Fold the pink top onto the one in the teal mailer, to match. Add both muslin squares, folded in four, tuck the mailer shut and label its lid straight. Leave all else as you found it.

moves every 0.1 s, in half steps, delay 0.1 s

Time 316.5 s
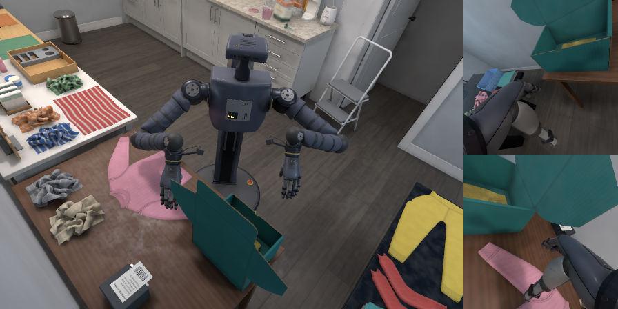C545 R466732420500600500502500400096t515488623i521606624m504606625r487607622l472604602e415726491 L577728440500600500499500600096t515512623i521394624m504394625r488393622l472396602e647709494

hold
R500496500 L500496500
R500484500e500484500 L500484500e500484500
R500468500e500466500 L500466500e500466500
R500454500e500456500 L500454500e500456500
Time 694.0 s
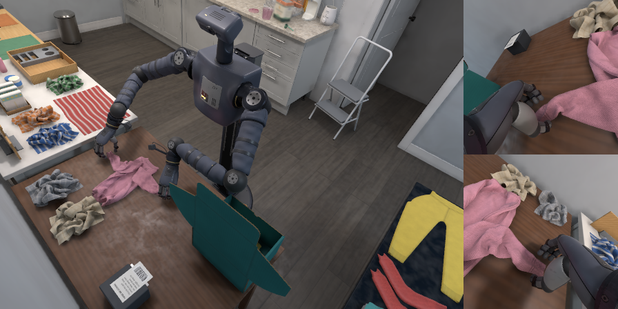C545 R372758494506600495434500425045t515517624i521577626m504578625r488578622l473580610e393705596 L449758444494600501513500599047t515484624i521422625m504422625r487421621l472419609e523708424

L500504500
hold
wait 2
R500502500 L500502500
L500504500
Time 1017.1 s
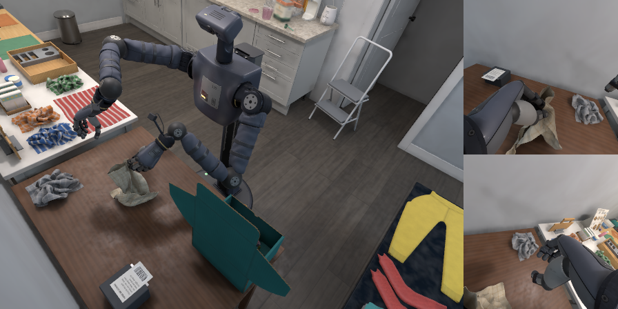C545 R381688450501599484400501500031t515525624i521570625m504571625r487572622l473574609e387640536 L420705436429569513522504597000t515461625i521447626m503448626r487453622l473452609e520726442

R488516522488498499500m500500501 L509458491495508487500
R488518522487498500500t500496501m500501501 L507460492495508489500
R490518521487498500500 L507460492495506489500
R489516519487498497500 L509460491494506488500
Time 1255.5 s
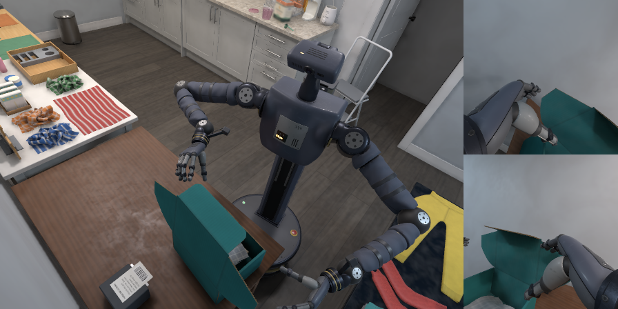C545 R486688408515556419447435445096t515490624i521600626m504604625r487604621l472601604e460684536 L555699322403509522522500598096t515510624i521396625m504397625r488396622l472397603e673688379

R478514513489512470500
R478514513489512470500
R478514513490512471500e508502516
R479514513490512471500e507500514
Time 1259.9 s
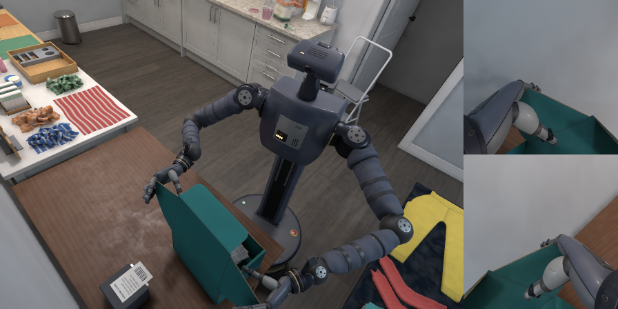C545 R461696391516514402401500484096t515490624i521603625m504604625r487604621l472602603e473717517 L525696320404515525525500597096t515510624i521396625m504397625r488396622l472396603e649683366

R507500501i500503499 L499500507
R515500508i500499500l499502499 L507500514l501502501
R524498512 L513500522
R528498515l499502499 L516498528499502503500l501503501
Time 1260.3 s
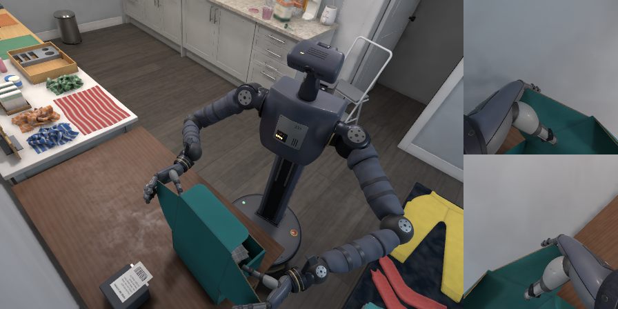C545 R462696392516514402401499484096t515490624i521604625m504604625r487604621l472603603e473718518 L526696321404515525525500597096t515510624i521397625m504397625r488396622l472398603e651683367

R528498515 L514498529l500502501
R530500514499498498500e505504511 L514498531501502502500l500502501
R531500513l501498501e507504510 L513498534i501500500
R534498514l501497502e510508506 L513498534
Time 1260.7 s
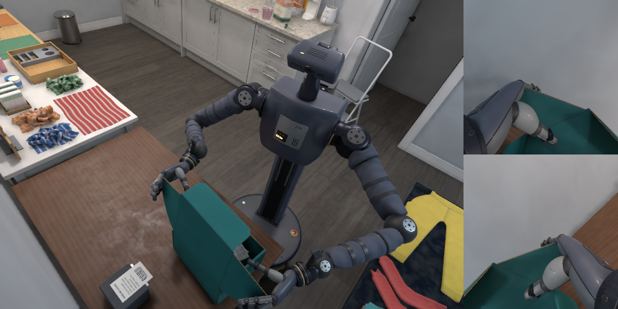C545 R468696395516515402401500484096t515490624i521604625m504604625r487604621l471606601e475719521 L530696326404514525525500597096t515510624i521397625m504397625r488396622l472399604e656685369

R535498511l501497502e513512503 L511498535
R536500509l501497502e513514500 L509498536
R536500504l501497502e513514495 L506498535i500501500
R534500505e513514495 L506498535
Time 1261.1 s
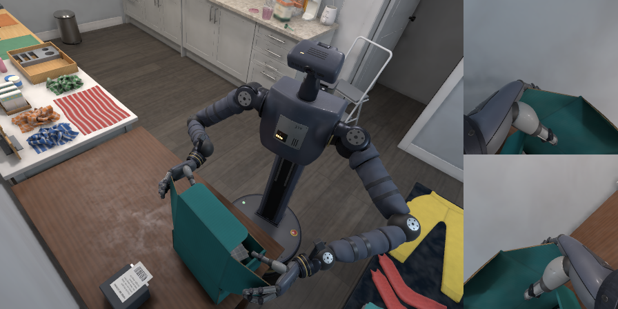C545 R475696398516515402401500484096t515490624i521604624m504604625r487604621l472603603e477721521 L533696333404514525526500597096t515510624i521397625m504397625r488396622l472400604e660687372

R534498505l501498501e513514495 L506498535i500502500
R533498503e514516493 L505498533e513518512
R534498501e514516488 L503498532i500503501
R532498502e514516488 L503500532i499503501l501502501
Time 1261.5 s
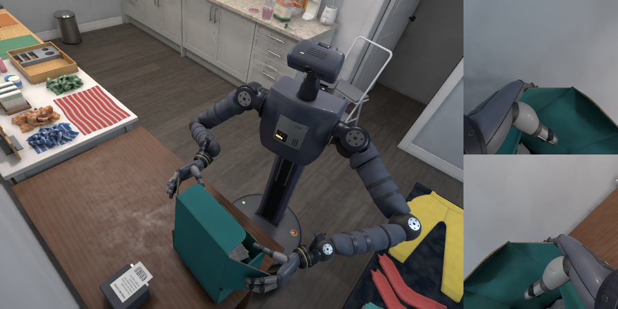C545 R481696399516514402401500484096t515490624i521604624m504604625r487604621l472602604e480724519 L534696340404514526526500597096t515510624i521399625m504397625r488396622l472400604e663691374

R530498501e512514489 L503498528i499504501
R516500501 L502498517i499504501
Li500504501
Ll501501500
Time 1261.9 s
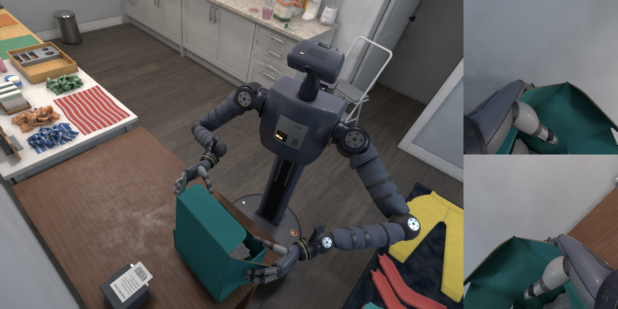C545 R486696399516514402401500484096t515490624i521604624m504604625r487604621l472602604e482726518 L535696344404514526526500597096t515510624i520401626m504397625r488396622l473402605e664692375

Li501505501
R502500499 L499500503l500498499
R511498499 L498500514l499497499
R523498497 L497498529i501504501
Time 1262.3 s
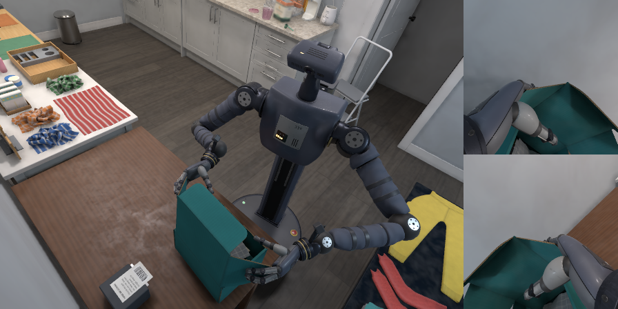C545 R486696399516514402401500483096t515490624i521604624m504604625r487604621l472602604e482726518 L535696344404514525526500597095t515510624i521403626m504397625r488396622l473401605e664692375

R531498491l500501500 L491498536i500505501l499498499
R533500486 L487500536
R533500481 L482500536l499498499
R531500478499500498500i500498501e520516463 L480500535i500506501l500499500
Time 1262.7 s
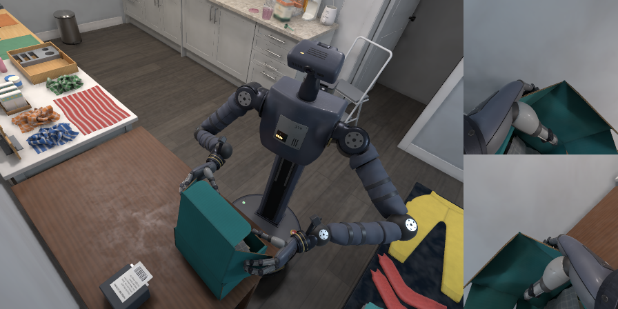C545 R492696397516514402401500484096t515490624i521606624m504606625r487604621l473601604e485730513 L534696351404514525525500597095t515510624i521403626m504397625r488396622l472399604e664694376

R524500481i500496501m500497501e512510470 L482500527
R517500485i500495502 L485502519
R512502487m500497501 L488502515i501506501
R510500488i500495502m500497501 L488500513l500499499
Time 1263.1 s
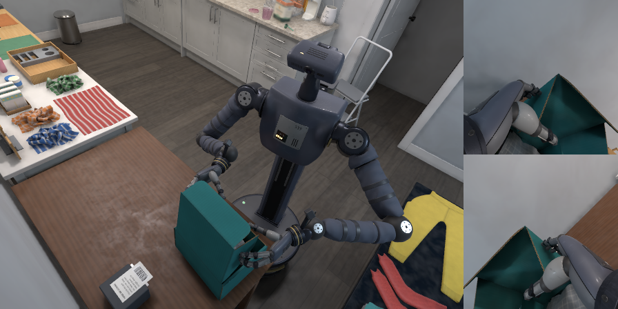C545 R497696393515513402401501485096t515490624i521605624m504605625r487604621l473601604e489733506 L530696356404514525525500597094t516510624i521404626m504397625r488396622l472398604e661698376

R507500492 L491500509i500506501
Ri500495501m501497500
hold
R504500498i500496501 Li500505501
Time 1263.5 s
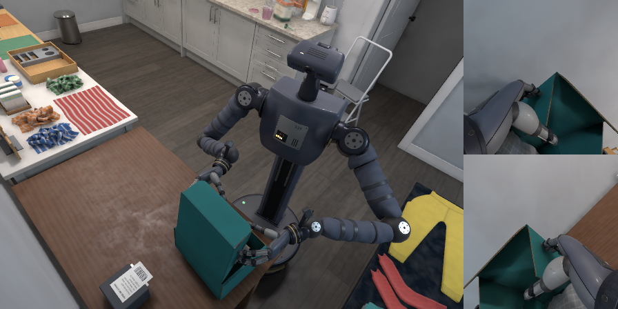C545 R497696392515514402401501485096t515490624i521603625m504603625r487604621l473601604e490733505 L529696357404514525525500597093t516510624i521406627m504397625r488396622l473400605e660698376

hold
L499500503
Rm500499500 Li501504501
Ri500495501 Li501503501
R505504502 L503502505
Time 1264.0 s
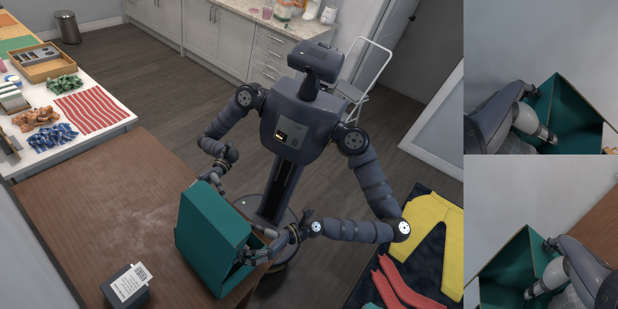C545 R498696392515514402401501485096t515490624i521604625m504603625r487604621l473601604e490733505 L529696357404514525525500597093t516510624i521406627m504397625r488396622l473401605e660698376

R511508508501498502500i500494501 L508506512i500502500
R514510511i500493502m500500501 L510510515i500501500
R515512512i500492502m500501500 L511510517i501500500
R519516515500498500500i500491503 L513514518i501500500e515498508
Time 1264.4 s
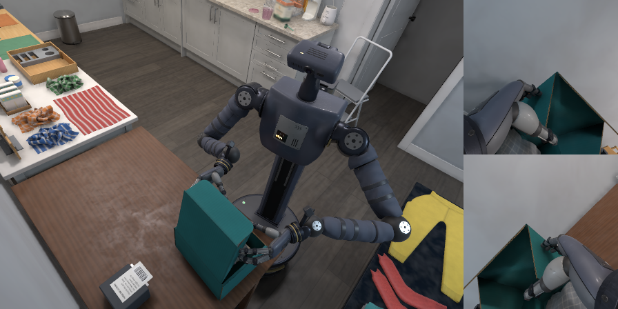C545 R499697394515514402401500484096t515490624i521602625m504603626r487604621l473601604e491734507 L531697359404514525526500597094t516510624i521405627m504397625r488396622l473401605e663700378

R522522518i500490502 L520522521i500501500e522502513
R526528520 L525528523e525516523
R527532522 L526530525i499502500e525528532
R524532521 L522532522e521528532
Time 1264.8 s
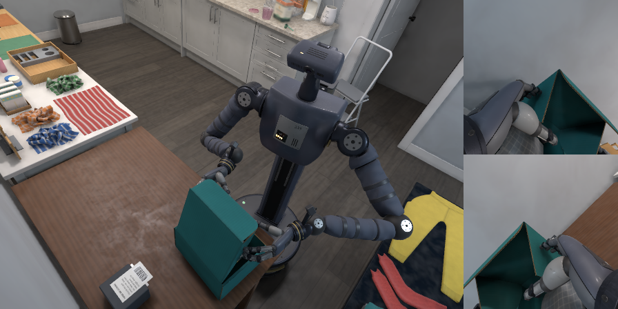C545 R504702398516514402401500484094t515490624i521594627m504603625r487604621l473601604e496736514 L536702363404514525526500597095t516510624i521403626m504397625r488396622l473400605e668703383

R523534520i499497501 L520534521e520524530
R517530516 L515530517i499503501e515520526
R511524512i499499500 L512524510e511516521
R507520510 L510520506i499503501e508516521
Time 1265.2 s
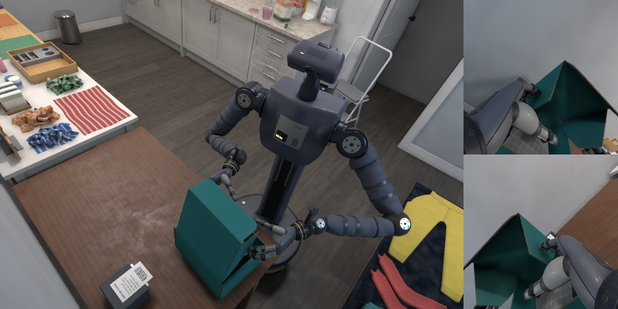C545 R508708402516514402401500484093t515490624i520593627m504603625r487604621l473601604e500737520 L540708367404514526526500597095t516510624i521403626m504397625r488396622l473400605e671707388

R506520508i500501500 L510520506501500497500e508516521
R505514506i500501500 L507514505i500502500
Ri500501500 L504506503i500501500
Ri500501500 Li501500500
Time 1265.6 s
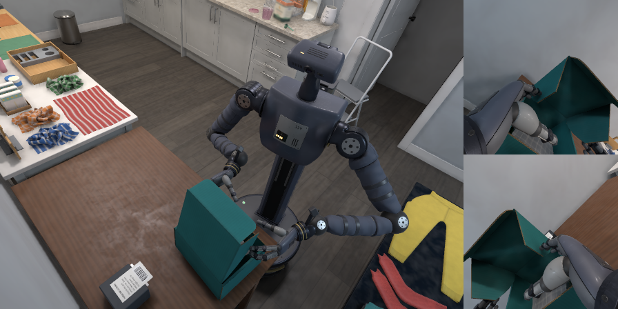C545 R510712403516514402401500484094t515490624i520595627m504603625r487604621l473601604e501737523 L542712368404515526526500597094t516510624i520405627m504397625r488396622l473400605e672709391

hold
Ri500501499
Ri500501499 Li499500500
Ri500502499
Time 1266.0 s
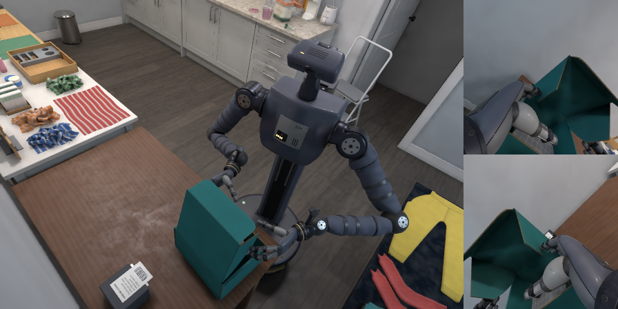C545 R510712403516514402401500484095t515490624i521597627m504603625r487604621l473601604e501737523 L542712368404514526526500597094t516510624i521404627m504397625r488396622l473400605e672709391

L500498500
R499502498i500499501
Li500500499
Ri500497501
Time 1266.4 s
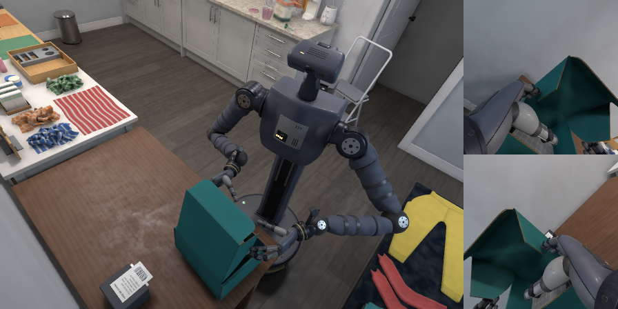C545 R510712403516514402401500484096t515490624i521599626m504603625r487604621l473601604e501737523 L542712368404515526526500597095t516510624i521403627m504397625r488396622l473400605e673709391

Ri500498500
Ri500499500 Li500501501
R499498503t500504501m500498500r500496500l500498501 Lt499496501i500505502m500502500r500501500l499503502
R485496514497490504500t500513501i500492500m500489500r500488500l500496502 L510498484497510504500t499488501i500505501m500511500r500510500l499505503
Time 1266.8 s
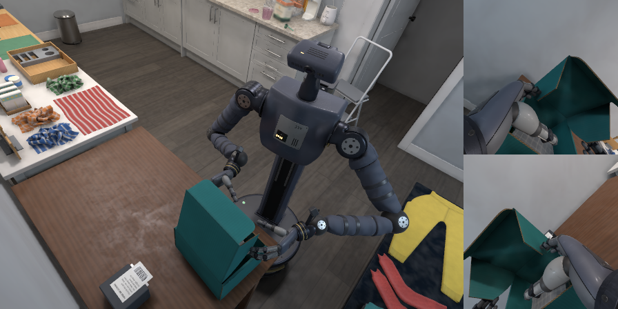C545 R509712403516514402401500484096t515490624i521598626m504603625r487604621l473601604e501737523 L542712368404515526526500597095t516510624i521402626m504397625r488396622l473400605e673709391

R465494529495480507500i500493499m500488500r500488500l500496502e430444560 L524496463495520507500i500506499m500512500r500511500
R455492539495476507500t500503500i500502499m500501500r500496500e422424575 L530494453493524508500t500499500i500497499m500499500r500506500l500501500
R454490541495476507500t500507500i500499500m499500500r500497500l500496502e448428580 L532494452492524506500t500496500i500501499m500499500r500504500l500501501
R455488536495474507500t500514500i500493500m500497500e471436575 L529490452492526506500t500495500i500503500m500499500l500501500
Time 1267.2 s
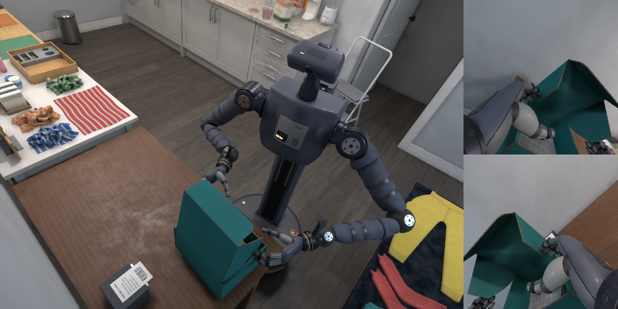C545 R503711410529512405405495470080t515500625i521595626m504596626r487594621l473596607e488723538 L547711361408511538539505592082t515501625i521404626m504403626r488406622l472407608e676702388

R454488530493472508500t500509500i500493500m500495500r500495500l500495502e482442563 L527486451493528508500
R453486526491472509500t500503500r500499500l500499500e490452552 L524486450493528508500t500496500m500502500
R450486525491472509500t500492500i500503500m500498500e498464541 L521486449491528509500t500496500i500503500m500503500
R453486522493474508500e500476527 L519484453491526509500t500495500i500504500m500504500
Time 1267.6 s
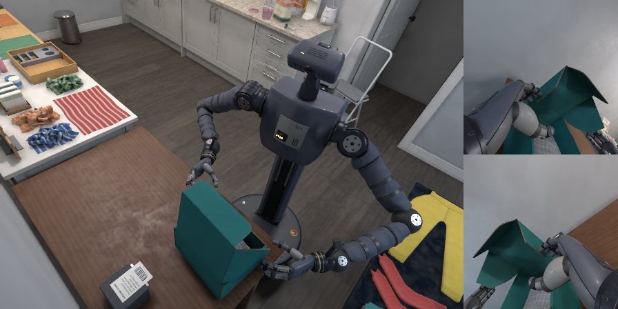C545 R493708417547510412413487452065t515510625i521588626m504592625r487590621l473591608e485712550 L553708351417509556556513582072t515494625i521409626m504405625r488408622l472408608e673697383

R457484517494476510500l500499500 L513484455491524509500t500504499i500499500m500501500
R460484514491476509500 L510484457491524509500i500499500m500502500
R460484514491478509500l500499501 L509484460493524508500
R471488510494486505500e487488497 L505490475496516504500
